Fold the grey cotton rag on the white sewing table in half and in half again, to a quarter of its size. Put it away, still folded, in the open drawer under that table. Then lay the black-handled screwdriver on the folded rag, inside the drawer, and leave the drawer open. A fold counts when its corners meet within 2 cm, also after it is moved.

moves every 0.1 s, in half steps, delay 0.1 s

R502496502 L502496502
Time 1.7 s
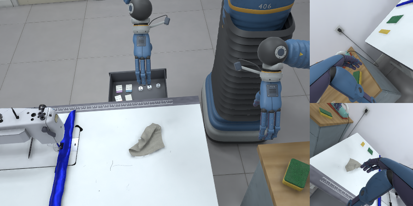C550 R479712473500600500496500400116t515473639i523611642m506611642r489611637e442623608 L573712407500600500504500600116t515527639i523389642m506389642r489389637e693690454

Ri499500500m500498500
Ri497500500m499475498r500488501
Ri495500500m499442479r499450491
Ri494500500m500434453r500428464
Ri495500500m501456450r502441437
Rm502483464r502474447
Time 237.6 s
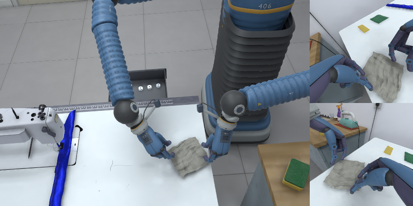C550 R499751406549584525529512405016t516519645i515566643m506534581r491531571e444657526 L530750403467592523497475597016t516481645i515434643m506466581r491469571e666691454

R527486472487478506500 L489492528477456504500
R524488478489482506500 L489490526479458504500
R517490483489486504500 L489492525479462504500e460530507
R514490488491490503500 L493492519483472503500t499502499m500499500e462538507
R509494494495494503500 L496496513489482502500
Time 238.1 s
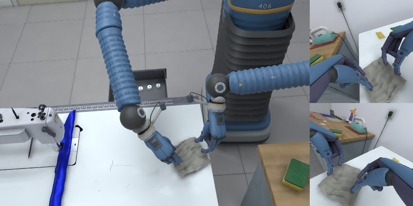C550 R504748399540589523545503411015t516519645i515566643m506534581r491531571e447658519 L527748408460591489461494592015t516481645i515435642m506466581r491469571e662690454

L499494508496490501500
R504494501t499498499
hold
L502498500
hold
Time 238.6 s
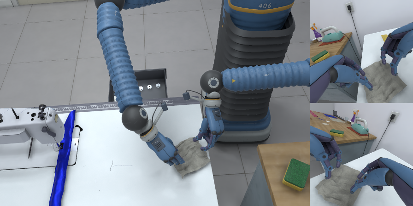C550 R505748397538590522547502412015t516520644i515566643m506534581r491531571e448658518 L526748409460590481453498588015t517480645i515435642m506466581r491469571e659693455

hold
R503508496500498500500 L503508496
R504520491498498500500 L505522493498500500500
R504530491 L506530491e491542504
R503530494 L503528494e493556507
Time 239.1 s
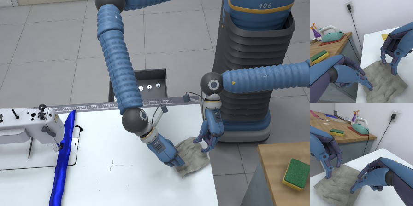C550 R505751396538590522548502412014t516520644i515566643m506534581r491531571e449660517 L526751408461590481453498588015t517480644i515435642m506466581r491469571e659694455

R504524499m500501500 L502526498e491548506
R504518501 L502520502
R502508502 L502508502
hold
hold
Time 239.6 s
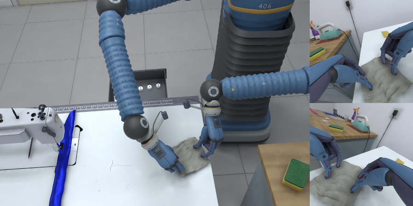C550 R505757395538590522548501412014t516521644i515566643m506534581r491531571e449664515 L526757407461590481453498588015t517480644i515435642m506466582r491469571e659703456

L504498503t498502500m500500499
Rt499497500m501500499
R504498501 L502500500t498502500
R504500503 L500502500
R504500503t498498500 L498502502
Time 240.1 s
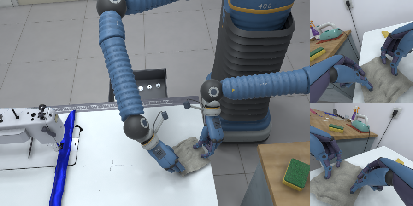C550 R505758395538590522548501412015t517519645i515565642m506534581r491531571e450664514 L526758407461590480453498588016t516481645i515435642m506466581r491469571e659703456

Rt497498500 L498504502t498502500
R502500502t497497500
Rt496497500 Lt497502500
Ri499500500
Li500499501
Rt497500500i500498500 Lt498499500
Rt498504500i500495500 Lt499496500
R501502504i500495500
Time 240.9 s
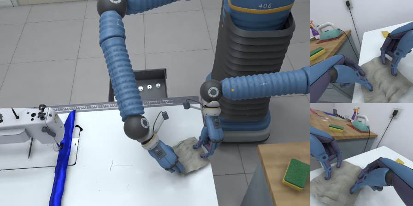C550 R505758395538590522548501412015t517519645i515564642m506533581r491531571e450664514 L526758407461590480453498588016t516481645i515436642m506466581r491469571e658703456

Rt498504500i500495500 Lt499495500
Rt498504500i500495500 L502502500t499495500i500499500
Rt498504500i500495500 Lt498495500
Rt498504500i500495500 Lt498495499
R504502503t498504500i500495500 L500502502t498495500
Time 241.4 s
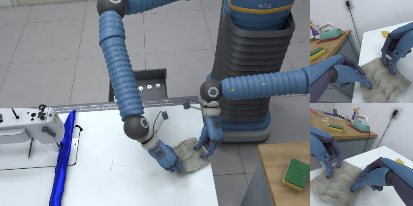C550 R505758395538590522548501412006t517524645i515556642m507534581r491531571e450664514 L526758407461590480453499588011t517477645i515435642m506465581r491469571e658703456

Rt498504500i500495500 Lt498495500
Ri500495500 Lt499495500
Rt497504499i499495500
Ri499495500 L502504500
Rt497505499i500495500 Lt498496499
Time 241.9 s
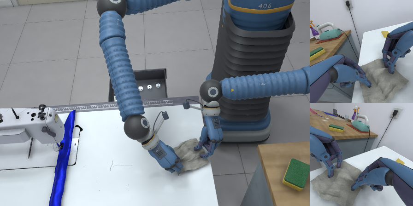C550 R506758395538590522548501412000t517528644i515548642m507535580r491531571e450664514 L526758407461590480453499588007t517472644i515435642m506465581r491469571e658703456

Rt498505499i501495500
Ri501495500 Lt498495500
Rt498503500i500496498 Lt498495500i500498501
R501502504t499509500i502491496m500499498r500501498
Rt499515499i502486493m500500496r500500496 Lt498496499
Rt499516499i502485493r500500496
Rm500500496r500500496 Lt498496499
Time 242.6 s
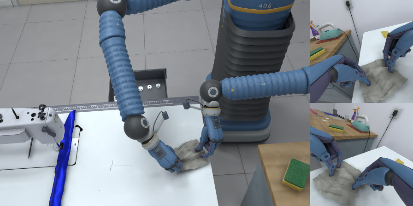C550 R506758395538590522548501412000t517530644i515546643m507535579r491532568e450664514 L526758407461590480453499588002t517467644i516435642m506465581r491469571e658704456

Ri503485493m500500496r500501496 Lt498495499
Lt498495499
R501504504m500500496r500501497 Lt498495499
Rr500501497 Lt498495499
Rm500500496r500501497 Lt499495500i500504500m500501499r500500499
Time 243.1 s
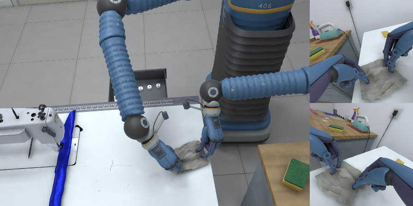C550 R506758395538590522548501412000t517530644i515546643m506536577r491533563e450664514 L526758407461590480453499588000t516461643i516436641m506465581r491469571e658703456

R502502502r500501497 Lt499494500i500506499m501501496r500499497
Rm500500496r500501498 Li500506499r500500496
Rr500502498 Lt499496499m500500496r500500496
R501504504m501500496 L499502504t499496499i500506499m500500496r500499496
Lt499495499i500508498m500500496r500499497
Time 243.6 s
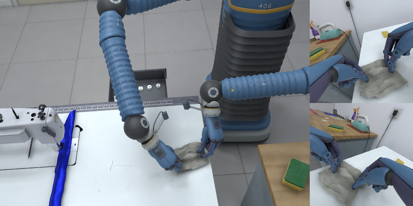C550 R506758395538590522548501412000t517530644i515545643m506536575r491535558e450664514 L526758406461590480453499588000t517456643i516437641m507465579r491468566e658703456

Rm500500496 Lt499493499i500509498m500500496r500499497
Rm500500496 Lt499492498i501511497m500500496r500499497
Lt499492498i501512497r500499497
Rm500500496 Lt500491498i501513496m501500496r500499497
Lr500499498
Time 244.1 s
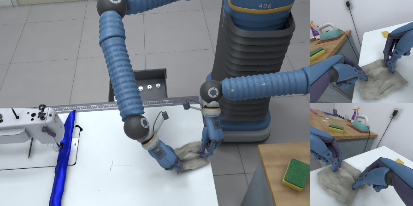C550 R506758395538590522548501412000t517530644i515545643m506537574r491536558e450664514 L526758406461590480453499588000t516453642i516438641m506465575r491466561e658703456

R501496504 L499496506m500500496r500498498
R501480504m501500496 L499482506
R501458504 L501462506m500500496
R503434507t499512499i502488494 L503442507t500494499i501509498r500500499
R501428518502502500500t499507500i501492497m500500496 L504434513502500500500t499498500i500505499m501500496e496470497
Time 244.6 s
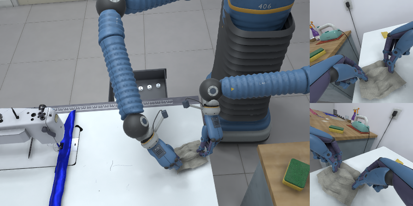C550 R505754395538590522548501412000t517530644i515546643m507537571r491536558e449662516 L526755407461590480453499588000t516454642i515439641m506465572r491464558e658702456

R495438540506506501500r500499501 L501438527504504501500r500501501e496470497
R490458565511510504500r500499502 L496450546508508501500e502482498
R486478587515512505500i501492496m500499498 L492470570513512504500i501505499m500499497r500501502e502504500
R484492601517514505500t499509499 L491486586517514505500e504518501
R485498605517514505500t499510499i502490495m500500498 L489494594517516505500e502522502
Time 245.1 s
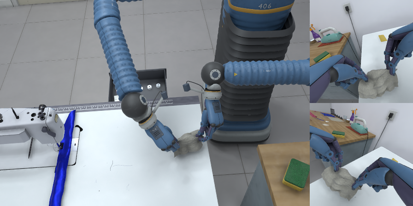C550 R503742409538589526542509409000t517529644i515545643m506537570r491535559e444652528 L525742417459590488457493590000t516455642i515440642m507465571r491465559e660696455

R485500607517514505500t499512499i502489495m500500497r500500499 L489498596517516505500e500524502
R485498607517514505500t499513499i502487494m500500496r500501499 L489498594519516506500t499496499e497526504
R485500607517516505500t499514499i502486493 L489500594520516504500e493530505
R485498605517516505500t500516499i503485493r500501499 L487498593518518503500t500494499i501507498e493526505
R483500607519514506500 L487500595517518505500t499496500i500505499e489528506
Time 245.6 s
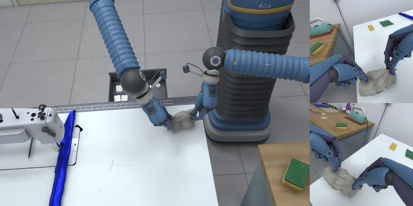C550 R499742437539586533527524407000t516530644i515545643m506537570r491536559e436648551 L521742442454589509471476593000t516455642i515440642m506465571r491465560e662701455

R483498605519514506500e471540584 L488500591519516506500t499495499i500506498e492498501
R485498597517512505500m501500497e461586591 L491498584517514505500t499496499i500505498e492476497
R488500577514510502500e466606577 L492498568514512502500t500495499i501506498e492468497
R489498559512508502500e478592557 L495500552510510502500t500493499i501508498m500499497r500500499e490470498
R490496553509506504500m500500497e485590550 L496498544510508502500t500492499i501509497r500499499e490486500
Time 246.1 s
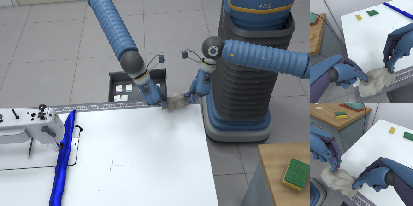C550 R495743462541582540515538409000t517530644i516545643m507537569r491536558e427664575 L518742466453584528485462591000t516455642i515440642m506465571r491465560e661699455

R493498552509506504500e489626549 L498498544510508502500t499496500i500505499m501499496e489508504
R497498550510506502500e498652544 L496498544508508503500m501499497e487516504
R493500552510506502500e507636538 L495498542508506503500r500501501
R495496550508504503500e512610533 L495498542508506501500m500499499
R493500552508506503500e514586535 L497500540508508501500
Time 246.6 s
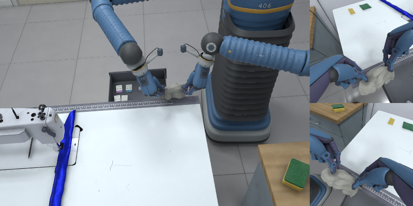C550 R493743475542580544508545411000t517530644i516546643m507537568r491536558e425699588 L516742478454581537492455589000t516455642i515440642m507465570r491465559e660699455

R494498546508506503500e515572527 L498498536508508503500
R495498540508504501500 L498496532506506503500e490494500
R498496524 L498498520504502501500e488484500
R500496510t499513499i502487494 L501496508
Rt499509500i501491496
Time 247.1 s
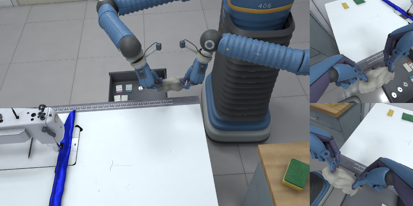C550 R491743486543578546503550413000t517530644i516546643m507537568r491536558e429718596 L515743487455578544497450586000t516455642i515440642m506465571r491466560e659699455

Rt498507500i500492497m500500499r500499501
Rm500499500
Rr500499502
Rm500499500
hold
hold
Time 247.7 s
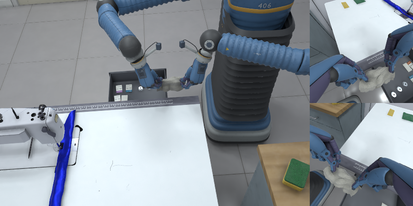C550 R491743486542578547503550413000t516530644i515546643m506536569r491535560e429717596 L515743487455577544497449586000t516455642i515440642m506465571r491466560e659698455

R502512498502500502500 L502514498
R501530494504500501500 L501532492502500500500
R501544486504500501500 L503546484504500501500
R502546478504500501500 L504548480504500501500
R504530476 L504534478
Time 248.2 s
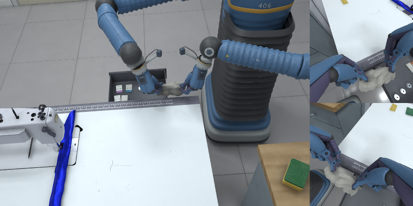C550 R491751484542577549503552415000t516530644i515546643m506536569r491535560e428715594 L515750484455577546497448585000t516455642i515440642m506465571r491466560e660703456

R504512478t499509499i502491495 L502514478e500506500
R504502478500502500500t499508499i502492496m500500499r500500499 L502502480500500500500
R502502478e493452470 L502502480
R500500478m501500500r499500500e499482473 L502502476
R500500478500500500500r500500501e504528476 L503500474
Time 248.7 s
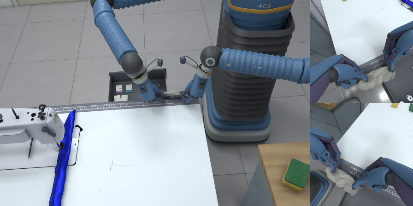C550 R491755477542576550503554416000t517530644i516546643m506536569r491535559e426702587 L515755478455576546497447585000t516455642i515440642m506465571r491466560e661706456

R503498474e511568472 L503498472502500500500
R503498472e518590467 L503498472
R504496468e523592461 L504496468
R503496458502500502500 L504496456
R506496446 L504498446
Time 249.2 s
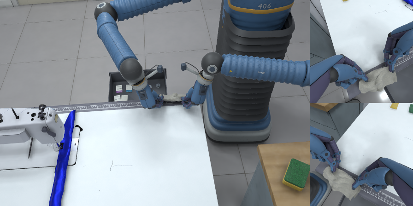C550 R491755469542575550503554416000t517530644i516546643m507536569r491535560e429716580 L515755470455576547497446584000t516455642i515440642m506465571r491466560e663706456

R506498442e524548433 L505500440502500500500
R506500442500500500500e524540435 L505498440
R504498444502500500500 L504496442
R504498446 L504498446502500500500
R502496454 L502498454e491500503
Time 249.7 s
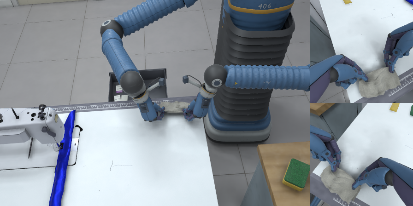C550 R492756453542574552503556417000t517530644i516546643m507536569r491535560e435729563 L516756454455575548497445583000t516455642i515440642m506465571r491466560e664706456

R504496468 L502498468
R503496484 L503494484
hold
hold
hold
R500496498504500501500 L500498498504500501500
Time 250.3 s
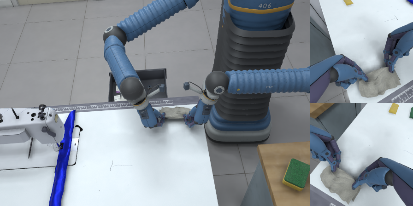C550 R492756447542575552503556417000t517530644i516546643m507536569r491535560e439733555 L516756448455575549498444583000t516455642i515440642m506465571r491466560e664706456

R499496494510500500500 L499498494510500502500
R500498490518500501500 L500500490518498501500
R499498486524500502500 L499500486522498502500
R497498481528500501500e521500441 L497500481526500501500t500495499i501506498e477508504
R498500479528500501500e517484440 L498502479530500501500t500493499i501507498m501499497e473494501
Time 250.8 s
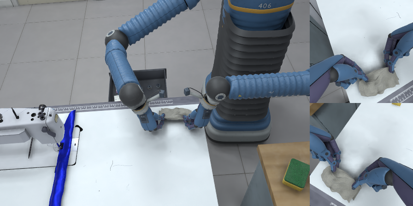C550 R491756445542568561502566425000t517530644i516546643m507536569r491535560e442734547 L516756446454568557497435576000t516456642i515441642m506465571r491466560e662709457

R497498481528500501500e514476446 L497502481528500501500t500491498i501508497r500499499e471504505
R499498486524500500500e513476451 L499504486524500500500t500489498i501508496e470518509
R498500489518500501500e511482463 L500506490520500502500t500487498i501510496m500499497r500499498e475516506
R499498494512500502500e507488475 L499506492514500501500t500485498i502511496e479506504
Le483504503
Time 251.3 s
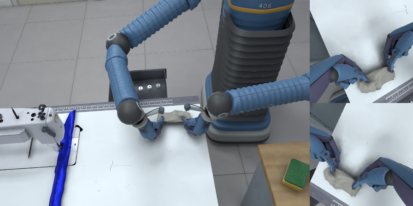C550 R490756441542552575502582442000t517530644i516546643m507536569r491535560e445729535 L515755442453553571498419559000t516458642i515444642m507465570r491465559e658709457

hold
hold
hold
R502494500t498504500i500495497m500499501r500499501e501494494 L502502502502500500500t500487498i501508496r500500501
R502490500t498494500i499508499m500500502r500498505e497484495 L502500500t499501501i500501498m500500502r500502505
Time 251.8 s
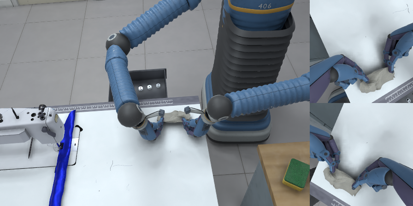C550 R490756441541550576502583444000t517530644i515546643m507536569r491535560e445728534 L514755441454551572498418557000t516459643i515445642m506465569r491464558e657709457

R500488500t498482500i499522499m500497506r500499507e497484495 L502498500t499517502i500494500m500501509r500503510
R502490502t498479500i499527500m500499505r500499507e497488495 L502496502t499522501i500492500r500501508
R502490498i500521500m500500504r500498506e499488492 L502494500t498521501i499489502r500501507
R503494492i500521502m500500503e502488486 L501494492t498511500i499489502m500498505r500502504
R504494478i500521502m500500503e509484475 L502492478t498504500i499489502m500499503
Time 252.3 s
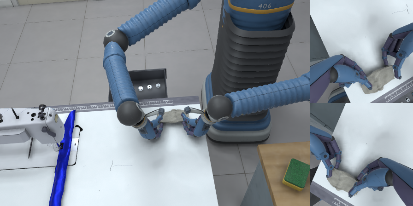C550 R490754440541551576501583444023t516510644i515562640m506535574r491532570e443723533 L514754441453550573498417556010t516480645i515441641m506467577r491467569e657708457

R504490468i500520502e510478467 L506488469498502500500i500490501
R501480472491506503500i499520502m500500503e499470486 L517478473488508500500t499500500
R501470484479512506500i499516501e483472515 L529466485476514498500
R502454502461520511500m500500503e463466558 L546448502460524497500i500499501
R507446516450528517500i499498500 L560444517445534498500i500504500
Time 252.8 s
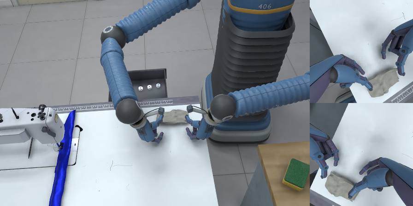C550 R490749433544560567496576435036t516509644i515585642m506534577r491531571e442715532 L519750434460560569502425566017t516480645i515430643m506467579r491469571e658703456

R512452526457540525500i500490500m500500503 L555454524440536505500i500505500
R517472531474550532500i500489500 L542478528441536512500i500504499e564466493
R519490530486558534500 L532496528442536518500e562482497
R521496530492560535500 L530498528442538520500t499501499m500499502e565494500
R524496537494562535500 L529500532443538522500e567508502
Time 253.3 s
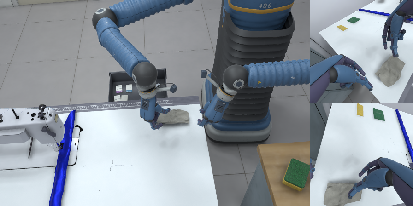C550 R494743438542586528448548429031t516508644i515574642m506535579r491531571e432705551 L531744439471587539533471590014t516480645i515436642m506467579r491469571e677690453

R527500539493562537500 L530506536443536522500e566520504
R527500539493562537500 L530508538443536522500
R528500536494558535500 L528508538445536521500
R522500526497544526500 L521506528458528517500
R513500517499526516500 L515504517474518512500
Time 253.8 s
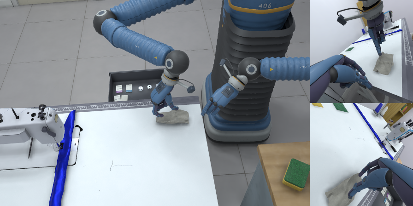C550 R499745446521598503408521468031t516508644i515574642m506535579r491531571e433706548 L538747446460592503562525574013t516479644i515435642m506466580r491469571e696695455

R510500512500518512500e508502477 L510502512481512507500m500499502e519522506
R510500512500518510500e506486477 L510502512482510507500e517520505
R512496510500516510500e504472476 L512502512482510507500
R512498510500516510500e502456476 L512502512482512507500
R510498510498516510500e502438476 L516502515476516510500i500501500
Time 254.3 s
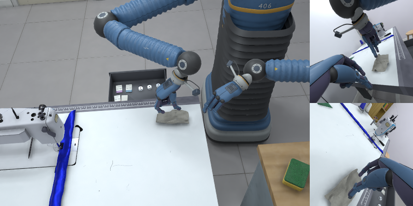C550 R501746449511599500402510485031t516508644i515574642m506535579r491531571e435704542 L540748448454588491568542560013t516479644i515435642m506466581r491469571e703702457

R508498512498516510500e502436478 L520508522467522512500
R508496512498516510500e504444478 L520506522465524514500
R505496507e505468485 L519506520469520513500t499503499
L514504515478514510500
L507502507489508506500
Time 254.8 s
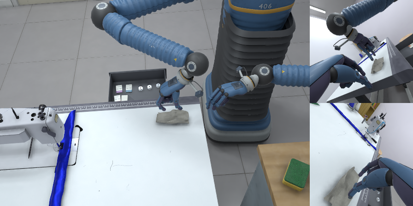C550 R502746451503600497400503497031t516508644i515574642m506535579r491531571e435690537 L544749452442578477571562533013t516478644i515436642m506466581r491469571e713715461

hold
R502496502 L502496502500500500500
R502496502
hold
R502500500500502500500 L506498501500498500500
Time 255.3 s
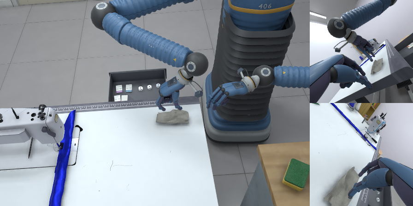C550 R502746451503600498400503496031t516508644i515574642m506535579r491531571e435690537 L544750453440577476571564530013t516478644i515436642m506466581r491469571e715718463

R505514497500506502500 L518500503498494502500
R505526493500510502500 L535502506497488506500
R507534493502510502500e507510481 L559504511495480507500
R505532495 L575506513492476509500e558576551
R505526497500504500500 L585506515492472511500e560580560
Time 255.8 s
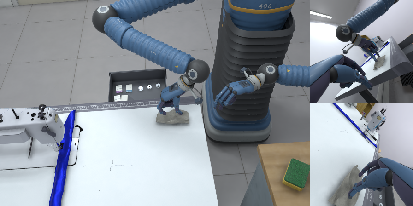C550 R503753449502600498400502503031t516508644i515574642m506535579r491531571e437692534 L553751454441574467565568535013t516478644i515436642m506466581r491469571e721726468

R502524500 L584510517492470511500e560580564
R500512502 L583510515492472511500e553574566
L575508513492474509500e548562561
R502498502 L557508510495480507500e534546547
L537504507497486506500
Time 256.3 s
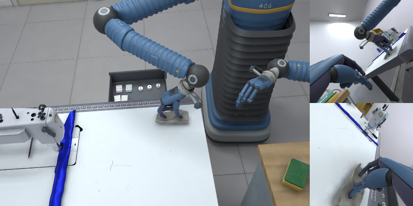C550 R503757449502600498400502504031t516508644i515574642m506535579r491531571e437693533 L575753456445566448548575545013t516478644i515436642m506466581r491469571e737745484

L520500504
hold
hold
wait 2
R504500501
R502502500
